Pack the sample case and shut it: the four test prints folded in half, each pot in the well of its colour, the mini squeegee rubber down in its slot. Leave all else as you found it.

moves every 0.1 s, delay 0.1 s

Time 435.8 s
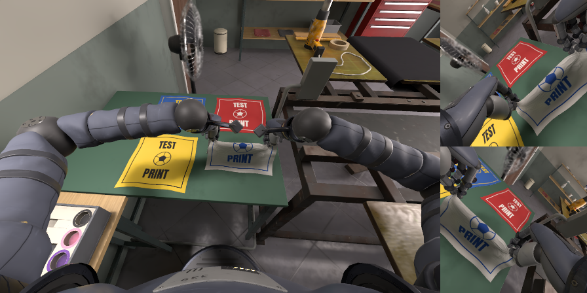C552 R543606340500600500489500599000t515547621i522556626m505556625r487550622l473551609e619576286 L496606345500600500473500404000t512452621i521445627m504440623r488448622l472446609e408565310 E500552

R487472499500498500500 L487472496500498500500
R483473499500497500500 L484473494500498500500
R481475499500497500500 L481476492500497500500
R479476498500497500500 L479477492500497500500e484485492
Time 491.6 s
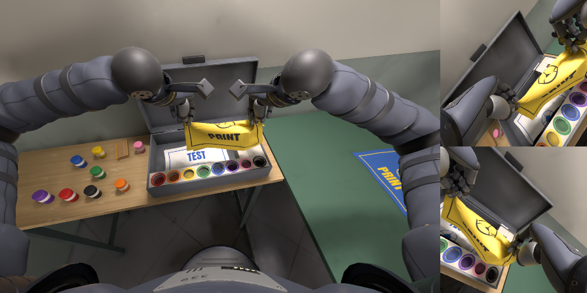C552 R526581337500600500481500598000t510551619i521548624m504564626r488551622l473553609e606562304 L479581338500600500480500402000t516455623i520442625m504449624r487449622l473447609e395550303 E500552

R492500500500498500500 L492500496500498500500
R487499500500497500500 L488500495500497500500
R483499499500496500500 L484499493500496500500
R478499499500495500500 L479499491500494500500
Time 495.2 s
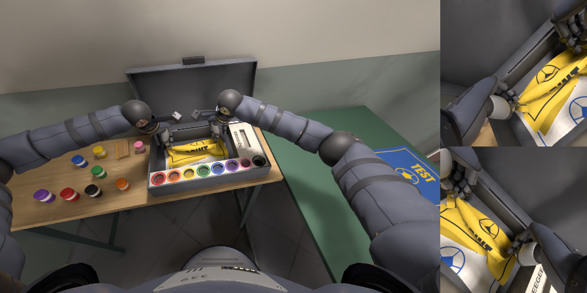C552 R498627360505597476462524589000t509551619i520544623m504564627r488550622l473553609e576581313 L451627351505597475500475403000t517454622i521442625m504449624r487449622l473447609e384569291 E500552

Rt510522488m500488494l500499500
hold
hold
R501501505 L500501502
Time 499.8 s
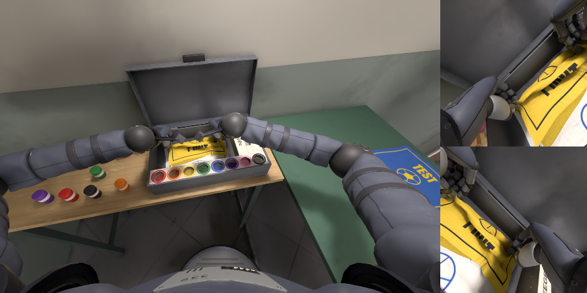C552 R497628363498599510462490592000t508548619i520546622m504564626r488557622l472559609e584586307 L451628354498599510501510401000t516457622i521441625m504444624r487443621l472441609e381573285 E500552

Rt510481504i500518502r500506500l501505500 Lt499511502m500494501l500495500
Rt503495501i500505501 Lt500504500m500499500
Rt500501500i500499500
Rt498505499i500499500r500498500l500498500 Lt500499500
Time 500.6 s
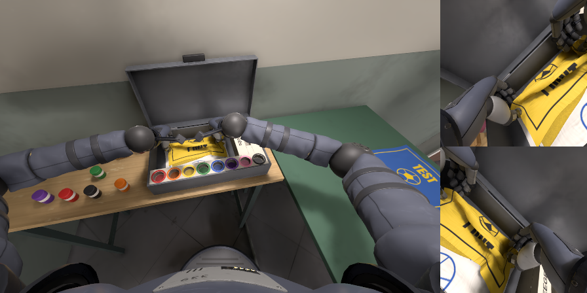C552 R497628363498599510462490592006t516540622i521562625m504561624r488560622l473561609e584586307 L451628354498599510501510401017t515468624i521437625m504437625r487439621l472437609e381573284 E500552

Rt500500501m500499500r500498500l500499500 Lt501492498i500504499
Rt500496501i500501500 Lt499505501i500498501m500498501r500496500l500496500
Rt499495502i500502501m500500501l500499500 Lm500497501r500495500l500495500
R500499500t500496501r500501500l499500500 L500499500t499509502i500495501m500496501r500494500l500494500
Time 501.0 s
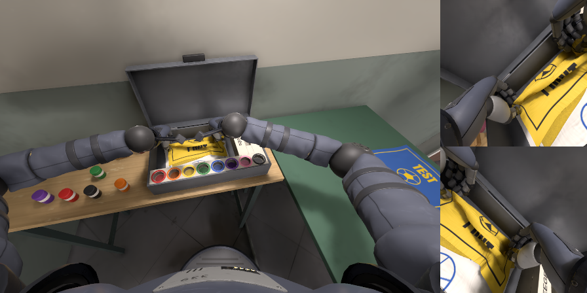C552 R497628363498599510462490592007t516538623i521562625m504560625r488558622l473560609e584586307 L451628354498599510501510401015t515467624i521438625m504437625r487438621l472436609e381573284 E500552

R500497500t499494501i500502500m500503500r500504500l500503500 L500497500e499495501
R500494499t500493501i500502500m500504500r500506500l500506500 L500494499
R500492499t500493501m500504500r500506500l500506500 L500492499
R501491498l500504500 L500491498
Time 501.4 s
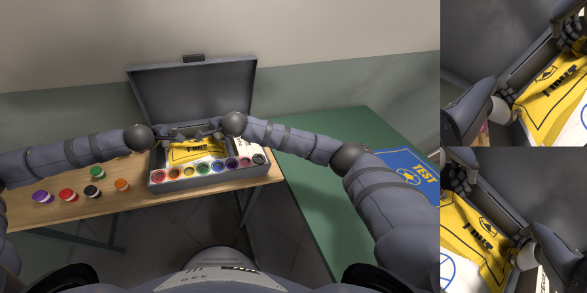C552 R497627363498599510462490592016t515532624i521564625m504563625r488562622l472564609e584586307 L451627353498599510501510401021t515471625i521435625m504435625r487435621l472433609e381571285 E500552

R501489497 L500489497
R501488495499500499500 L501488495499500500500
R502488493497500499500 L502488493498500500500
R502488491496500499500 L502488491497500499500
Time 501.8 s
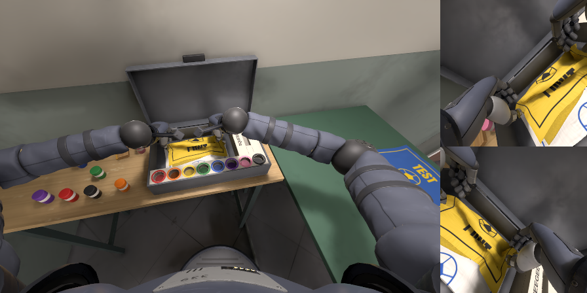C552 R498622361498600509462491592020t515529624i521565625m504565625r488565622l472567609e585584308 L451622352498600509501509400021t515471625i521435625m504435625r487435621l472433609e380570285 E500552

R502488489496500499500 L503488489496500499500
R502488488496500499500 L503488488495500499500
R503488489496500499500e503490503 L503488489496500499500
R502490491497500500500 L502490491497500499500
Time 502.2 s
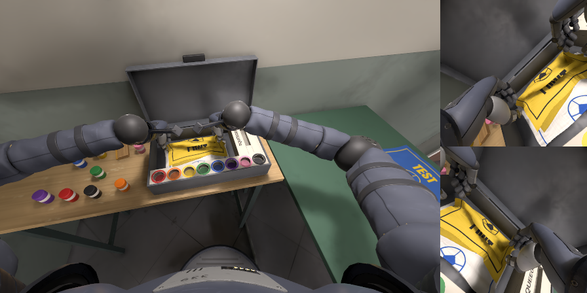C552 R499617356500600503462497592020t515529624i521565625m504565625r488565622l472567609e586581309 L452617347499600503501503400021t515471625i521435625m504435625r487435621l472433609e379567284 E500552

R501492493497500500500 L501492493497500500500
R501496495 L500495495498500500500
hold
R500500500 L500500500
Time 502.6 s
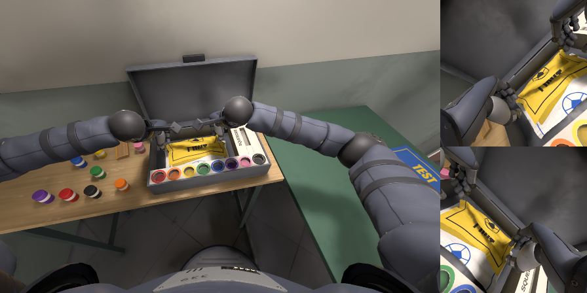C552 R499614354500600500462500592020t515529624i521565625m504565625r488565622l472567609e587579310 L453614344500600500501500400021t515471625i521435625m504435625r487435621l472433609e379566284 E500552

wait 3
R500500501502500500500t500499500i500501500m500501500r500501500l500501500 L500501501502500500500t500503500i500498500m500498500r500497500l500497500
R500501502504500500500 L500501502504500501500
R500503504506500501500 L499502503506500501500m500498500
R500503505507500502500t500499500 L499503504508500502500
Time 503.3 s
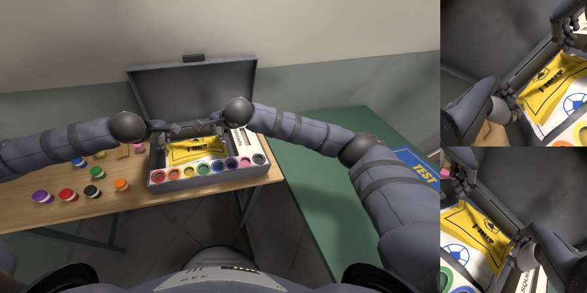C552 R499615354500600504462496592021t515529624i521565625m504565625r488566622l472568609e587580309 L452615345499600504501504400025t515473625i521433625m504433625r487432621l472430609e379567284 E500552

R500504506510500502500 L498504505510500502500
R500504508512500502500 L499505505511501502500
R499505509512500503500 L498505506512500503500
R499505508512500503500 L498505507513500503500e501506498
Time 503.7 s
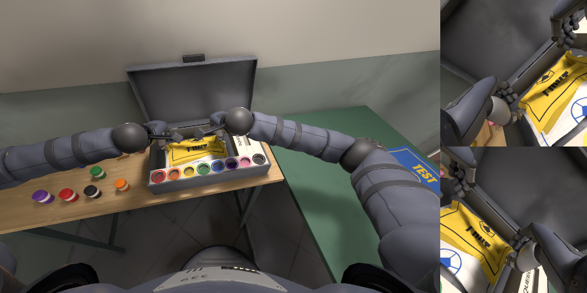C552 R499616358497599517462483591022t515528624i521566625m504566625r488566622l472568609e588582307 L452616347497599517500517401026t515474625i521433626m504433626r487432621l472430609e378569282 E500552

R499505508513500503500 L499505507513500502500
R500506508513500502500 L499505506513500502500
R500506507513500502500 L499506505512500503500
R500507506512500503500 L498507504512500503500
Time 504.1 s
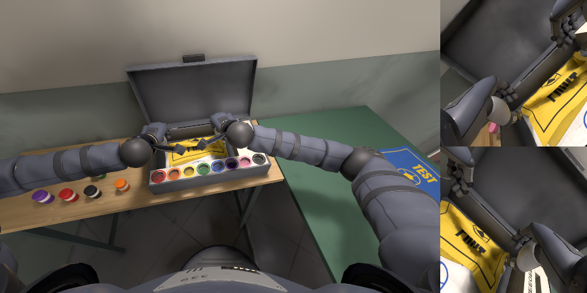C552 R498618363493593537463463585022t515528624i521566625m504566625r488566622l472568609e590589303 L451618351493592537499537407026t515474625i521433626m504433626r487432621l472430609e379573281 E500552

R499511506508500502500e501510494 L498511505509500502500
R499515506505500501500e498508496 L499514505505500501500
R499516505503500501500e498508496 L499516504502500500500
R500515503 L499515503501500500500
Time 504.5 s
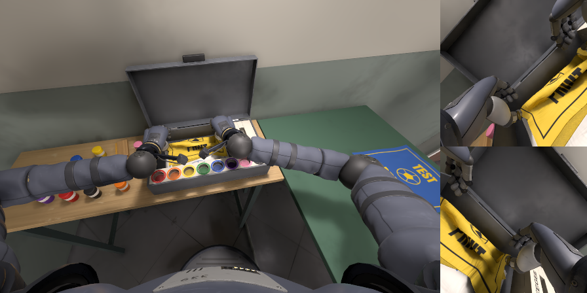C552 R498623366491588547464453581022t515528624i521566625m504566625r488566622l472568609e590593301 L450623354490587547498547412026t515474625i521433626m504433626r487432621l472430609e380577280 E500552

R500512501501500500500 L500512502501500500500
R500509500 L500509501
R500506500501500500500 L500507500501500500500
R500504500 L500504500
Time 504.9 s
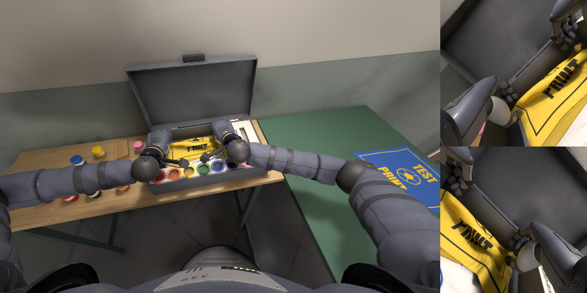C552 R498628366490587548464452580022t515528624i521566625m504566625r488566622l472568609e590595300 L450628355490587548498548413026t515474625i521433626m504433626r487432621l472430609e380580280 E500552

R500502500
hold
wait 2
R500501501t500504500i500496500m500495500r500495500l500495500 L500500501t500494500i500505500m500506500r500505500l500505500
R500502501 L500501501
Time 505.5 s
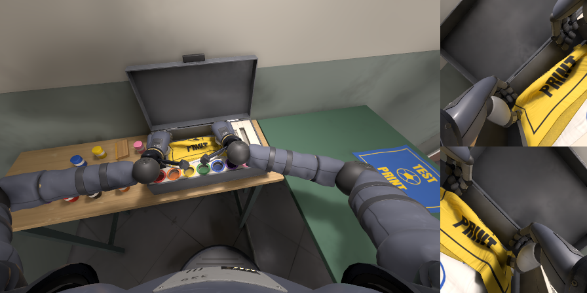C552 R498629366490587549464451580022t515528624i521566625m504566625r488566622l472568609e589595299 L450629355490587549498549413026t515474625i521433626m504433626r487432621l472430609e381580280 E500552

R500503500t500504500i500495500m500495500r500494500l500495500 L500501500t500494500i500506500m500506500r500505500l500505500
R500503500t500504500i500495500m500495500r500494500l500494500 Lt500495500i500506500m500506500r500505500l501505500
R500503501t500503500i500495500m500495500r500494500l500495500 L500501500t500495500i500506500m500506500r500505500l501505500
R500503501t500503500i500495500m500495500r500494500l501494500 L500502500t500495500i500506500m500506500r500505500l500505500
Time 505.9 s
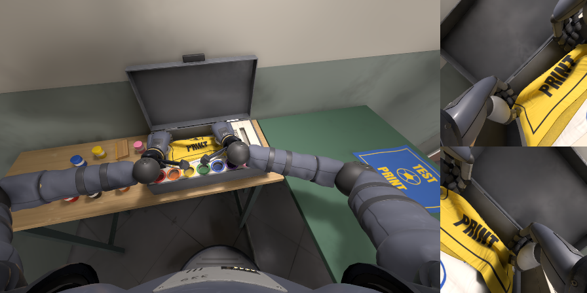C552 R498630367490587549464451580010t515534624i521559625m504559625r488559622l472560609e589596299 L450629355490587549498549413011t515466625i521441626m504441626r487439622l472437609e381580280 E500552

Rt500503500i500495500m500495500r500494500l501494500 Lt500495500i500506500m500506500r500505500l500505500
Rt500503500i500495500m500495500r500494500l500494500 Lt500495500i500506500m500506500r500505500l500505500
Rt500503501i500495500m500495500r500494500l500495500 Lt500494499i500507499m500506499r500505500l500505500
Rt500503501i500495500m500495500r500495499l500495500 Lt500493499i500508498m500506499r500505500l500505500
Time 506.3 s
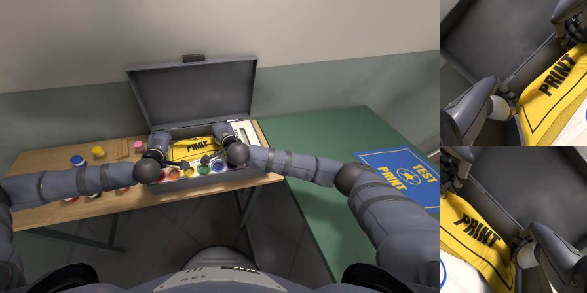C552 R498630367490587549464451580000t515538624i521554626m504553625r487551622l472553609e589596299 L450629355490587549498549413000t515461625i521446626m504448626r487445622l472443609e381580280 E500552

Rt500504500i500494499m500495500 Lt500493499r500505500l500505500
Rt500506500m500496500 Lt501490497m501502499r500506500l500506500
Rt500507500 Lt503476490i498515494m501506496
Lt505464482i497522490m501510494
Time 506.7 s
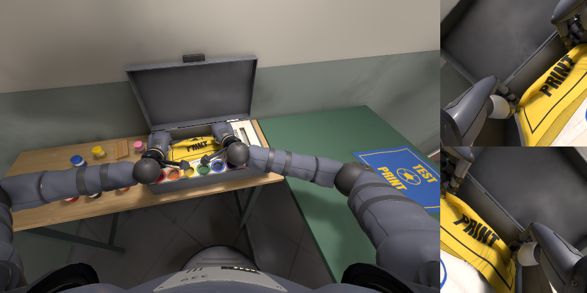C552 R498630367490587549464451580000t515540625i522550626m504548626r487547621l472549609e589596299 L450629355490587549498549413000t514461626i521448626m504450626r487450622l472449609e381580280 E500552

Rt501510496i499494498m500497498 Lt506461479i497524489m501511494
R500499500t503525490i498486494m501493496 Lt506461479
R500498500t505537481i497479490m501489494 L500498500
R500495499499500500500t505539479i495478489m501489493 L500496499499500500500
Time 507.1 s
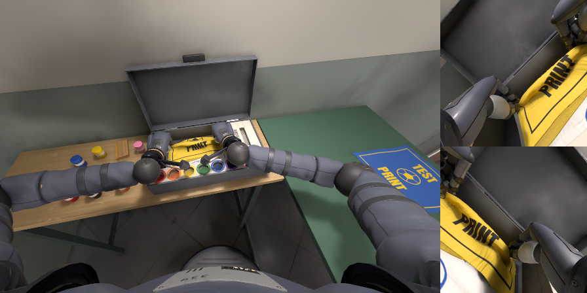C552 R498630367490587549464451580000t515544625i524548625m504548626r487547621l472549609e589596299 L450629355490587549498549413000t515460625i523448626m503452625r487453622l472451609e381580280 E500552

R500493499498500500500t505536480i494481490 L500493499498500500500
R500491499498500500500i496479489m499488493 L500491499498500500500m501510494
R501489499497500499500t506534481i496479489 L500489499497500499500e498491502
R501487498497500499500 L500488499497500499500e498489503
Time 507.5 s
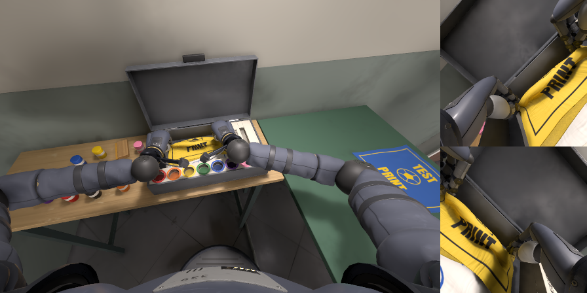C552 R498627366490588546464454581000t513548624i522549625m505549626r487547621l472549609e590593301 L450626354490588546499547412000t515460625i523448626m507452625r487453622l472451609e380578280 E500552

R501486498497501499500 L501488499497500499500m497510494
R500487498497500499500 L501489499496500500500
R500489499497500500500t502495501i499502500m500502499r500504500l500504500 L500490499497500500500
R500491499497500500500t501494501i500502501m499502500 L500492499498500499500
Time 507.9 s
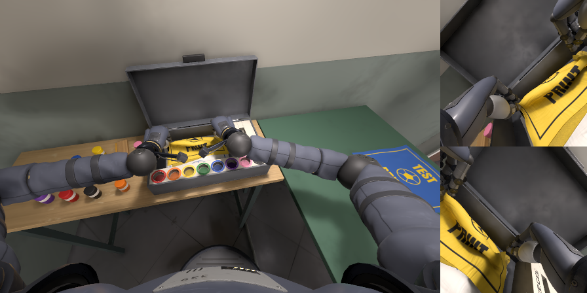C552 R498622365492590542464458583000t513548624i522549625m504549626r487547621l472549609e590590303 L450622354491590542499542409000t516459625i523448626m508451625r487453622l472451609e379575281 E500552

R500494499t500494500i501502501m499502500e501492504 L500493499498501499500
R500496499t500499499i501499500 L500495499
Rt500499499 L500498500
R500499500499500500500
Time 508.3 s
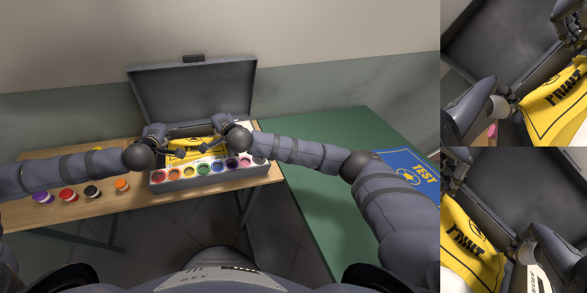C552 R498620365492591540464460584000t514544623i523552626m503551626r487551621l472553609e590588304 L450620353492591540499540408000t516459625i523448626m508451625r487453622l472451609e379573281 E500552

Rt500501500i499498500
R500500500t500502499i499498499m500500499
Rt501503499i499498499m500499499
Rt501503499
